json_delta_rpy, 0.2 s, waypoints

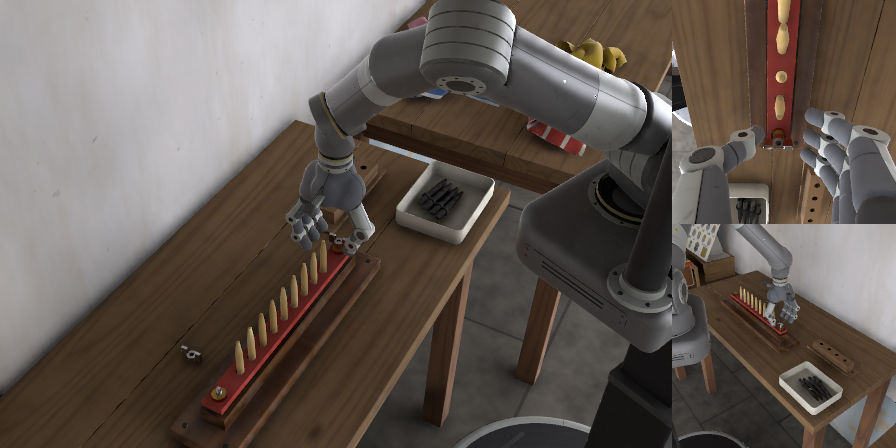R 473 273 935, 3 2 -100, 93 38 3, 52, tips 0 -39 176, 30 36 178, 0 37 178, -30 36 178. Base. Camera -414 982 1965, 58 -47 -66, -62 -78 1

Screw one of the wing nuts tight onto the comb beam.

{"arm": {"position": {"x": 19.2, "y": 17.6, "z": 0.0}, "rotation": {"roll": -0.4, "pitch": -0.1, "yaw": 0.0}, "grip": 0.35, "thumb": {"thumb_x": 0.0, "thumb_y": -0.2, "thumb_z": 0.0}, "index": {"index_x": 0.0, "index_y": 0.4, "index_z": 0.1}, "middle": {"middle_x": 0.0, "middle_y": 0.6, "middle_z": -0.1}, "ring": {"ring_x": 0.0, "ring_y": 0.3, "ring_z": 0.0}}, "base": {"forward": -0.1, "left": 0.0, "turn_left": 0.0}}
